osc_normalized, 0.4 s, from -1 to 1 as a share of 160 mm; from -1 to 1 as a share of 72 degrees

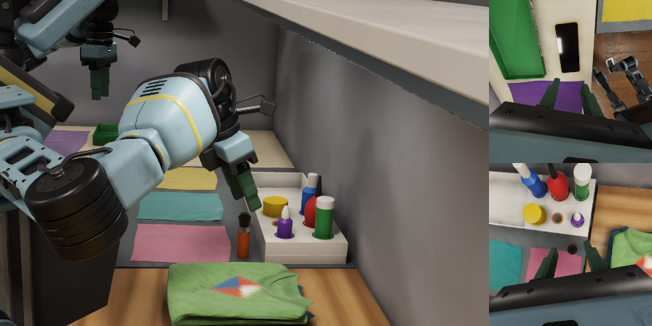R 426 -460 887, 39 -6 -92, -15 -99 0, 50. L 453 222 940, 0 0 -100, -71 -71 0, 40. Base. Camera -166 -1295 1239, 55 79 -28, 83 -56 5

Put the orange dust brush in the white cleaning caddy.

[-0.016, 0.007, -0.018, -0.002, -0.003, 0.004, 0.10, 0.000, 0.000, 0.000, 0.000, 0.000, 0.000, 0.27, 0.000, 0.000, 0.000]
